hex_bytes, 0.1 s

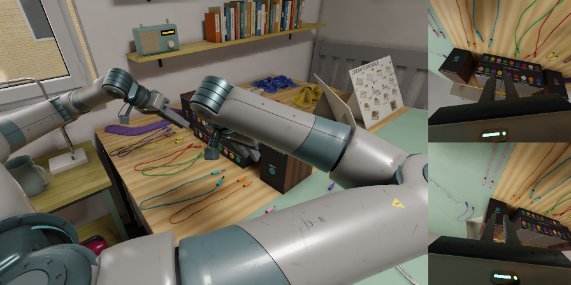R 79 370 523, 35 82 45, -79 0 62, 21. L -137 376 741, 59 73 34, -72 28 64, 21. Base. Camera 595, -3 53 85, 100 7 0

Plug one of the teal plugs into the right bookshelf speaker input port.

8007FB801800800800D628177EB7E178481F82BD6C800800800
